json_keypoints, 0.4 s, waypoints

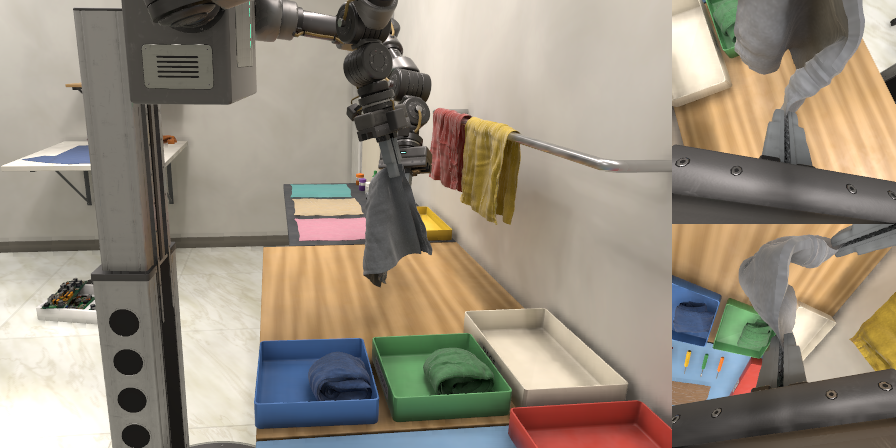R 431 -74 333, 28 -11 -95, 67 74 11, 3. L 461 43 243, -13 -55 -83, -89 43 -15, 3. Base. Camera 300 -1165 537, 1 96 -28, 100 -1 1
{"right": {"points": [397.6, -60.6, 447.5, 423.4, -82.7, 331.8, 438.6, -66.0, 334.3]}, "left": {"points": [476.7, 108.6, 342.0, 451.2, 48.0, 241.0, 471.3, 38.2, 244.3]}, "base": [0.0, 0.0, 0.000]}

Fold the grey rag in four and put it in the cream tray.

{"right": {"points": [399.3, -74.4, 438.2, 419.6, -91.9, 320.8, 436.6, -81.8, 323.9]}, "left": {"points": [483.5, 95.8, 359.2, 468.4, 45.7, 250.7, 485.9, 36.7, 254.2]}}
